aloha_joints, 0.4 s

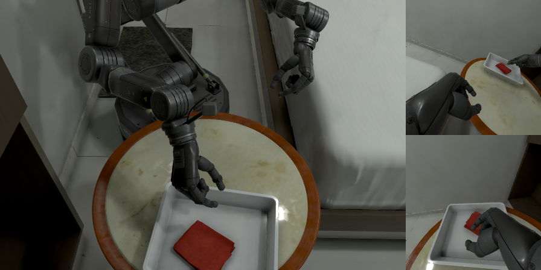R joints 37 30 -5 85 13 -63 87, 663 -408 633, 53 37 -76, 39 -91 -16, 15, tips 15 26 124, 15 67 125, 6 44 74, -10 40 66, -22 39 60. L joints 46 12 -34 89 53 -60 38, 557 -55 661, -27 -71 -65, -96 25 13, 10, tips 15 -28 125, 15 -64 125, 6 -44 74, -10 -41 66, -21 -39 59. Torso joints 123. Camera 931 -711 1274, -48 47 -74, 69 72 0
[0.799, 0.214, -0.597, 1.560, 0.931, -1.053, 0.659, 0.11, 0.015, -0.028, 0.125, 0.015, -0.064, 0.125, 0.006, -0.044, 0.074, -0.010, -0.041, 0.066, -0.021, -0.039, 0.059, 0.646, 0.529, -0.085, 1.489, 0.232, -1.107, 1.518, 0.15, 0.015, 0.026, 0.124, 0.015, 0.067, 0.125, 0.006, 0.044, 0.074, -0.010, 0.040, 0.066, -0.022, 0.039, 0.060, 0.123]

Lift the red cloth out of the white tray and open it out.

[0.907, 0.180, -0.718, 1.442, 0.820, -0.989, 0.697, 0.11, 0.015, -0.029, 0.125, 0.015, -0.064, 0.125, 0.006, -0.044, 0.074, -0.010, -0.041, 0.067, -0.021, -0.039, 0.060, 0.798, 0.441, -0.150, 1.262, -0.121, -1.149, 1.706, 0.16, 0.015, 0.026, 0.124, 0.015, 0.067, 0.126, 0.006, 0.044, 0.074, -0.010, 0.040, 0.067, -0.021, 0.039, 0.059, 0.123]
